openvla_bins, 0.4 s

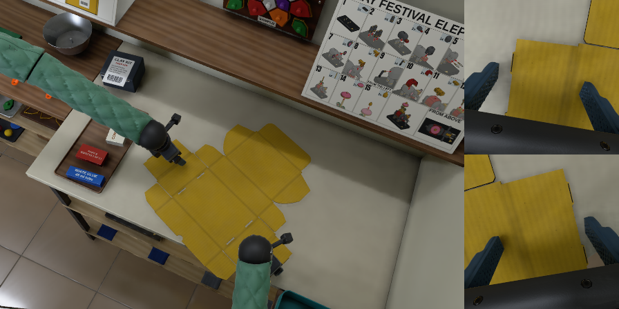R 103 303 1266, 21 27 94, 66 67 -34, 98. L -196 -12 1403, 15 21 97, 65 72 -25, 98. Camera 1281, 8 -46 -89

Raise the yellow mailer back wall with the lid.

131 131 136 128 125 118 227 118 142 130 128 124 118 227
